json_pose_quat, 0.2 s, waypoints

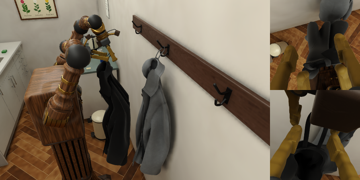R 330 19 1599, 93 0 -38, 0 -100 0, 46. L 376 20 1598, 37 0 -93, 0 -100 0, 65. Camera 213 -944 2003, 24 80 -55, 96 -30 0
{"right": {"position": [0.330, 0.019, 1.599], "rotation": [0.002, -0.829, 0.000, -0.559], "gripper": 0.046}, "left": {"position": [0.376, 0.020, 1.598], "rotation": [0.001, -0.982, 0.002, -0.190], "gripper": 0.065}}

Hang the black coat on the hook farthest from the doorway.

{"right": {"position": [0.287, 0.016, 1.616]}, "left": {"position": [0.373, 0.020, 1.602], "rotation": [0.000, -0.982, 0.001, -0.188], "gripper": 0.056}}
